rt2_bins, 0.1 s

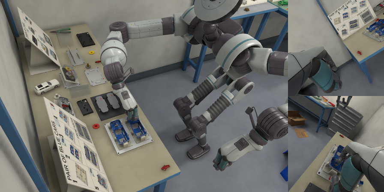R 687 127 45, -6 0 -100, -4 100 0, 26, tips 24 26 133, 25 91 135, 9 54 93. L 497 605 173, 1 0 -100, -100 0 -1, 20, tips 22 -30 153, 22 -86 155, 9 -54 93. Base. Camera 1028 878 998, -35 -62 -70, -90 44 5

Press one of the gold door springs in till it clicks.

0 129 129 127 128 128 137 199 128 128 128 128 128 128 128 128 128 128 128 128 128 128 128 212 128 128 128 128 128 128 128 128 128 128 128 128
